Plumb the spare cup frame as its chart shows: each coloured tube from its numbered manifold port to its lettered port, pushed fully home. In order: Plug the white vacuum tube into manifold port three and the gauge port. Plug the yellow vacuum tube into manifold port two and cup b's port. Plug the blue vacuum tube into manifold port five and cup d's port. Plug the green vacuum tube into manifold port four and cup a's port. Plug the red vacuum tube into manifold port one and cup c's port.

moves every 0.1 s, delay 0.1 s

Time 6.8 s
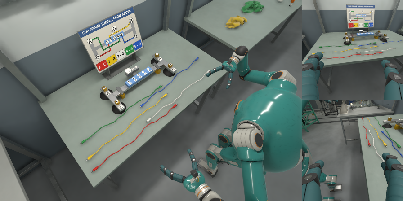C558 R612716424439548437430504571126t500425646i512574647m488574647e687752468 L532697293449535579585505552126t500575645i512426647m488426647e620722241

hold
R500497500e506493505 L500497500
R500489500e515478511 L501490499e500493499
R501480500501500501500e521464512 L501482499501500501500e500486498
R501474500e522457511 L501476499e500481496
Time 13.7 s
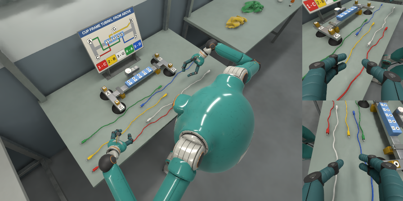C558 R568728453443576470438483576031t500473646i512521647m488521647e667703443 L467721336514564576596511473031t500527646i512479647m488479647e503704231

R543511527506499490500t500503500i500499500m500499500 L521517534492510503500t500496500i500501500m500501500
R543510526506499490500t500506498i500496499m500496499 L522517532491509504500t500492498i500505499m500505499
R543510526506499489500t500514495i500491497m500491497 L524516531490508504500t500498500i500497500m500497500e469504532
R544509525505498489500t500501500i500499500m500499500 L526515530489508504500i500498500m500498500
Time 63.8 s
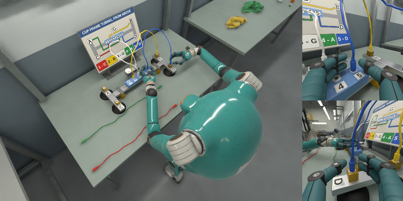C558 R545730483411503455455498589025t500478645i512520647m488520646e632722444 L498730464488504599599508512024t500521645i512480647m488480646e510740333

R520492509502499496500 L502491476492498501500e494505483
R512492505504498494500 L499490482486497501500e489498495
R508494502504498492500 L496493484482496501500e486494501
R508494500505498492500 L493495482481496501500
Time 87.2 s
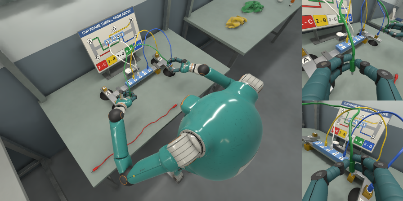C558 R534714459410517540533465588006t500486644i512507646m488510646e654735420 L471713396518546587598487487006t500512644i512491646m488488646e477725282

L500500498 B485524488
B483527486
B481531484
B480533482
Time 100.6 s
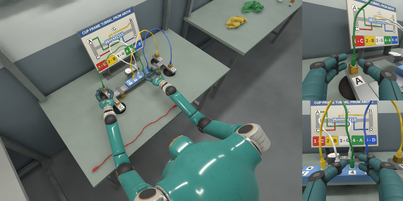C558 R496727452433503574574497567024t500479645i512520647m488520646e585735354 L427728413468504595595503532024t500521646i512480647m488480647e471734287

hold
hold
hold
R500501500497498496500e510496510 L500501501497500500500
R501500499494496492500 L500500500493500500500
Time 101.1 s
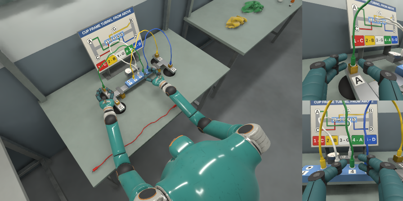C558 R496728452433503574574497567024t500479645i512520647m488520646e585735353 L427729413468504595595503532024t500521646i512480647m488480647e472734287

R502499498492495488500 L500497499489500500500
R501501496490494486500 L498498497487500500500
R502500493490493486500 L497496495486500500500
R503501491490492486500 L498496494486501500500
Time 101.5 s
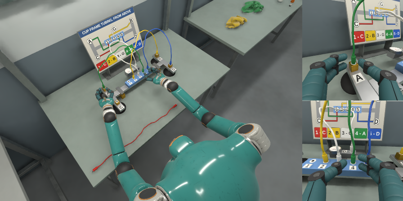C558 R496728451430522568569493572024t500479645i512520647m488520646e592731362 L427728413468517593595507532024t500521646i512480647m488480647e470733288

R504501489489492486500 L498494492487502501500
R506501487489491486500 L497493490488503501500
R508501485489490487500 L496494488488504501500
R510502484489490489500 L496493485489505501500
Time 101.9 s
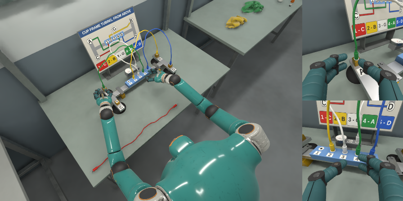C558 R498729446430546554558492581024t500479645i512520647m488520646e597724370 L426726409469535589595514527024t500521646i512480647m488480647e464729288

R511502483489490490500 L496493482490507502500
R513502481488489490500 L495494480491509502500
R516502481488488491500 L494494477491510502500
R519503481489487491500 L495495475491511502500
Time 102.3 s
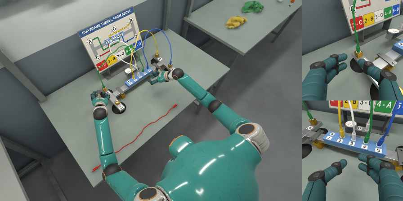C558 R503730438432565535544497590024t500479645i512520647m488520646e600718376 L424723401477547585597520515024t500521646i512480647m488480647e455725284

R521503481489486492500 L495496472492513502500
R523503480490486492500 L495496470491514501500
R526504480491486492500 L495498467490514501500
R528504481492485492500 L495500465489515502500
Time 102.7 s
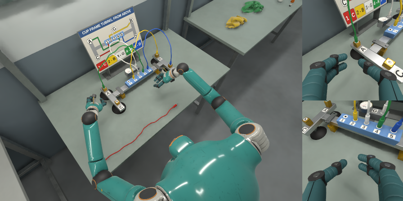C558 R513732429437577511525507597024t500479645i512520647m488520646e605714379 L422721389490558581597524495024t500521646i512480647m488480647e446720276

R530504482494486492500 L496502464488514502500
R532503484496487492500 L497503464488514503500
R532504485498487492500 L498505464487513503500
R532504486499487492500 L498507464486512503500
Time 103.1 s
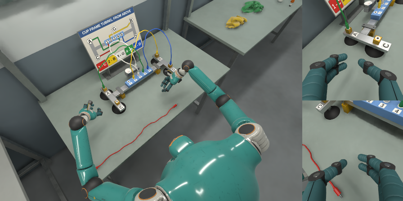C558 R526734420446584492506514599024t500479645i512520647m488520646e611711380 L420722373504570571592524470024t500521646i512480647m488480647e439714267

R533504487501488492500 L498509465485512504500
R533503488503489493500 L499510465485512505500
R533504489504489493500 L500511465486511505500
R533505490504489493500 L501513465486511505500
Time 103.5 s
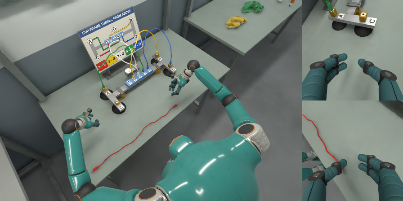C558 R541735415458590485490512599024t500479645i512520647m488520646e620710380 L420726357511584553584521450024t500521646i512480647m488480647e434709261

R533505491505489493500e528491498 L501515466486512504500
R532506493506489494500e532484499 L502517467487513504500
R530507494506489494500e528486497 L503519469488514503500
R527508495505489494500e521491495 L503519472488515502500
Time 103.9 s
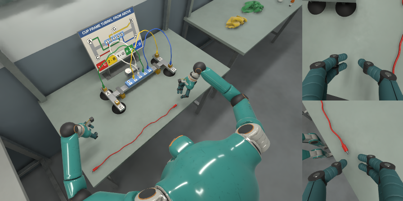C558 R555738411470594487474505597024t500479645i512520647m488520646e632706379 L421732341512594533572515432024t500521646i512480647m488480647e431706254

R521510496505489494500 L504521478489515501500
R515512497504489495500 L504520484491515500500
R508511498503491496500 L504516491493513500500
R503508498502494497500 L503510497495509500500e497493504
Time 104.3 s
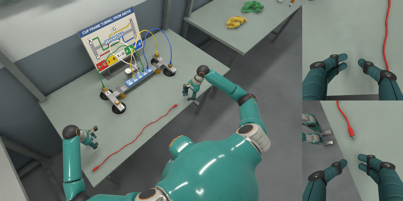C558 R565742409480597490459501591024t500479645i512520647m488520646e639704377 L422741331516598515554504416024t500521646i512480647m488480647e431705252

R500504499501497498500 L502506499497505500500e496493502
hold
hold
hold
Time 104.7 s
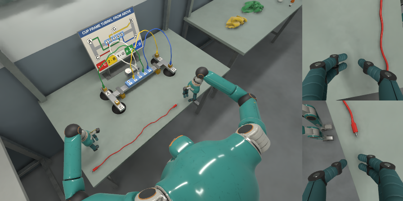C558 R566745409483598491454500589024t500479645i512520647m488520646e639704377 L423744330517598508546500411024t500521646i512480647m488480647e430703253

hold
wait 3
R500499500
hold
hold
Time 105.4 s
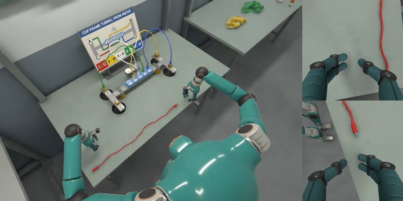C558 R566744409483598491454500589024t500479645i512520647m488520646e639704377 L423744330517598509547500411024t500521646i512480647m488480647e430703253

hold
B498499505
B493499519
B487498537
R500499498 B483496551
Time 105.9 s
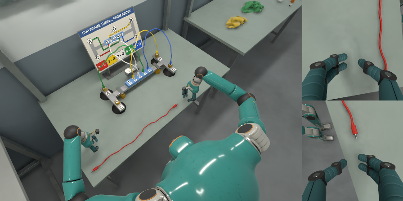C558 R564744408483598490452500588024t500479645i512520647m488520646e638704378 L423744326516598509549500413024t500521646i512480647m488480647e431703249

B481496555
B483497549
B488498534
B495499515
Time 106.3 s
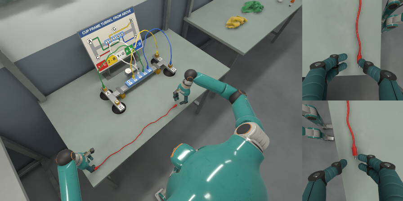C558 R549744401485598488439500579024t500479645i512520647m488520646e626704383 L422744298515598512561500421024t500521646i512480647m488480647e442703224

hold
hold
hold
hold
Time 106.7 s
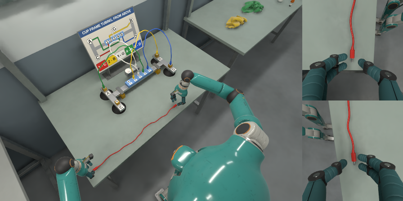C558 R546744400485598488437500578024t500479645i512520647m488520646e624704384 L422744294514598512563500423024t500521646i512480647m488480647e444703220

hold
hold
hold
R497506499504499497500 L504506503498500504500
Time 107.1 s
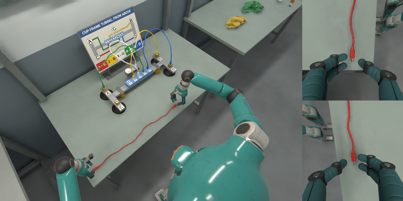C558 R546744400485598488437500578024t500479645i512520647m488520646e624704384 L422744294514598512563500423024t500521646i512480647m488480647e444703220

R494512497508498493500 L508511507495499509500
R492515496509498492500 L510514509494499511500
R493515497509499492500 L509514508494499510500
R496516497507499494500 L506515505495499507500
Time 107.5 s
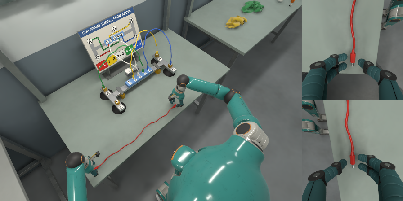C558 R544749399495600498435498576024t500479645i512520647m488520646e620705385 L425749297502600505564503423024t500521646i512480647m488480647e445705222

R499516499505499496500 L503515502497499505500
R500515500 L501515500
R500513500 L500514499
R500508499 L500508499
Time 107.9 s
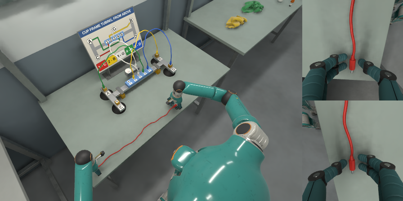C558 R543756399500600504434496575024t500479645i512520647m488520646e617707384 L426755298496600501565503424024t500521646i512480647m488480647e446707224

hold
R500505500
Lt500502501
hold
R499504500t500498501 L500504502
Rt500502501i500496500m500497500 L500503502t500498501i500504500m500504500
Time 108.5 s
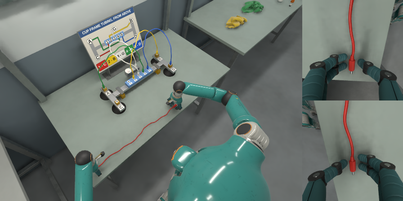C558 R543756399500600504434497575023t500480645i512520646m488520646e617707384 L426755297496600501565503424022t500519645i512480647m488480647e446708224

Rt500503501i500495500m500496500 L500503502t500496501i500505500m500505500
Rm500496500 Li500505500m500505500
Rt500504500i500495500m500496500 Lt500495500i500505500m500505500
R498504501t500504500i500495500m500496500 Lt500494500i500505500m500505500
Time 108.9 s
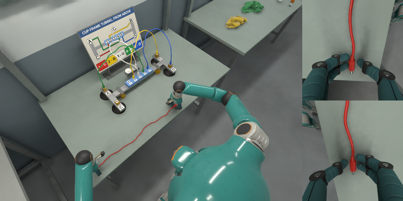C558 R543756399500600504434497575018t500481645i512516647m488517646e617707384 L426755297496600501565503424017t500518646i512484647m488484647e446708225

Ri500495500m500496500 Li500505500m500505500
Rt500504500i500495500m500496500 Lt500499500i500505500m500501500
Ri500495500m500495500 Li500505500
Rt500499500i500495500m500501500 Lt500493497i500504498m500506498
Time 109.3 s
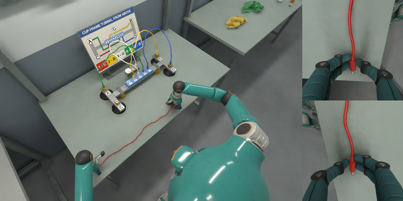C558 R543756399500600504434497575011t500484645i512511647m488513647e617707384 L426755298496600501565503424010t500515646i512489647m488487647e446708225

Rt500505498i500495498m500496498 Lt500481492i500512494m500515494
Rt500517493i500487494m500487494 Lt500472485i500520489m500522489
Rt500527486i500480489m500479490 Lt500470483i500522488m500524488
R500503500t500529484i500478488m500477489
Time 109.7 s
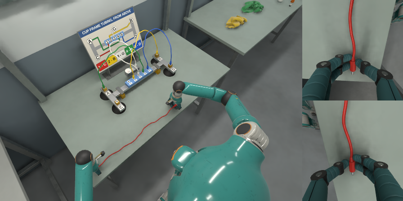C558 R543756399499600504434497575008t500485645i512508646m488512646e617708384 L426755298496600501565503424007t500513645i512491646m488488647e446708225

R500499500 L499499501
R500493500 L500493500
R500484500 L500484500500501500500
R501477500500499501500e503484507 L500477500501500499500
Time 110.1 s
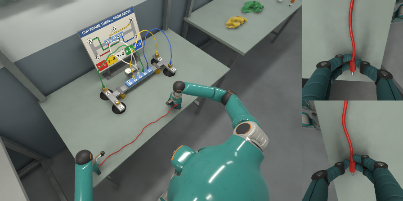C558 R543755399500600504434497575006t500486644i512508646m488511646e617707384 L426755298496600501565503424006t500513645i512491646m488488647e446707225

R501474503499498507500e515478507 L500474502505499496500e493483495
R501473505498496514500e526482502 L501473503509498492500e493482490
R502472507497495517500 L501472505511497490500e496488490
R503474509496495517500 L502474506512496489500
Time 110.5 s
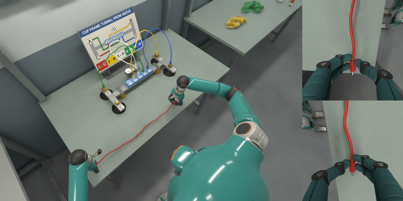C558 R543744400489599503433490573006t500486644i512508646m488511646e622700386 L426743299501600508566505425006t500513645i512491646m488488647e443701222

R502474511497496518500 L502474508512496490500
R501474513497497518500 L502474510513497490500
R499476514496499518500 L503476513513497490500
R496478515496501518500 L504478516513497490500
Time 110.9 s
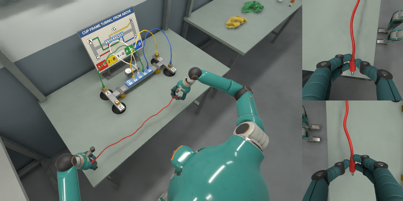C558 R543732404463593497433476570006t500486644i512508646m488511646e634697384 L428731303515595527571509430006t500513645i512491646m488488647e443700220

R492479516496503517500 L505479520514498490500
R488481515496505516500 L505481523514498491500
R483483514496508516500 L504484526513498492500
R478486512496510515500 L504487529512498492500
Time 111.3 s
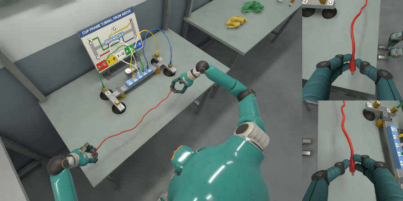C558 R539722411440580494443464574006t500486644i512508646m488511646e637699382 L430722312527584546575512434006t500513645i512491646m488488647e444702222

R474489510496511514500 L505490530511498493500
R471490509496512513500 L505491531510498493500
R469491508496513513500 L505492531510498494500
R467493507496513512500 L504494532509498495500
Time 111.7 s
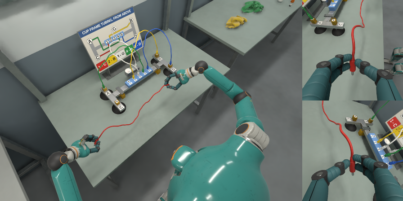C558 R528716416424565500465459584006t500486644i512508646m488511646e633705381 L432716325534572560578514439006t500513645i512491646m488488647e445706229

R466494505496513512500 L504496532508498495500
R466495504497514512500 L504497531508498495500
R467497503497514512500 L504498531507498495500
R467497503497514512500 L504498530507498496500
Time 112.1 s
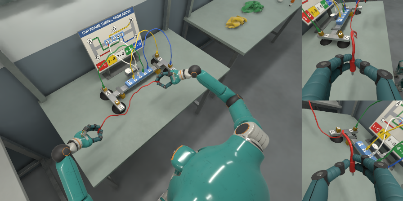C558 R513712418415551512489460591006t500486644i512508646m488511646e624712380 L434714339538561570580515443006t500513645i512491646m488488647e447709239

R468498504497514512500 L504498530507498496500
R469499503497514513500 L504499529506497496500
R470499502498513513500 L505499528506497496500
R471499502498513513500 L505499527506497496500
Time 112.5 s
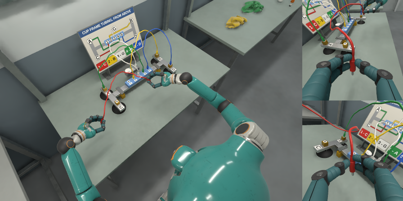C558 R499711420411536528515466593006t500486644i512508646m488511646e613721375 L436712353540551576583515446006t500513645i512491646m488488647e449711248

R473500502498513513500 L504499526506497496500
R475501502499513513500 L504499525506497496500
R478501502499513513500 L505499524506497495500
R480502502499513513500 L505500523505496495500
